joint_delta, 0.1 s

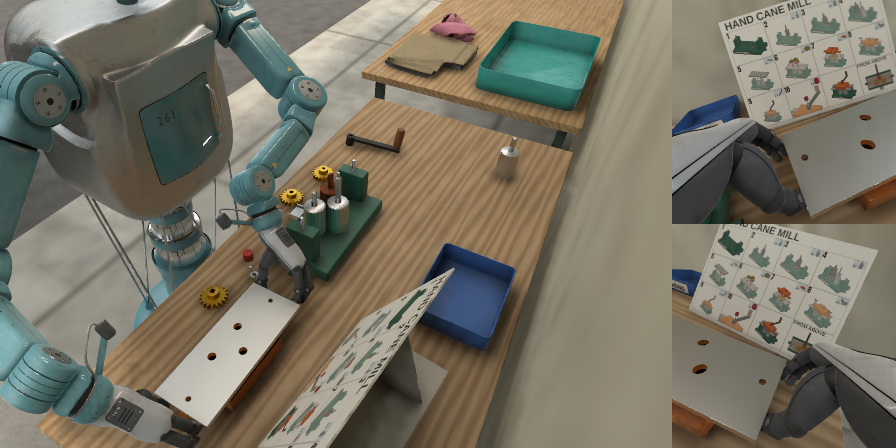R joints 9 49 10 85 74 -62 -2, 478 -453 49, 0 42 -91, 100 -8 -3, 54, tips 15 12 124, 21 81 126, 4 81 125. L joints 66 -3 -90 80 21 -67 105, 481 -167 48, 0 -41 -91, -100 -6 3, 54, tips 15 -12 124, 21 -81 126, 5 -81 125. Torso joints 308. Base. Camera 851 -625 797, -34 64 -69, 88 48 1

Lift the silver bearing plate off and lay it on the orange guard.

R501488491490498511487501t506499500i502500500m500500500 L487492495483485518505499t508500500i502500500m500500500
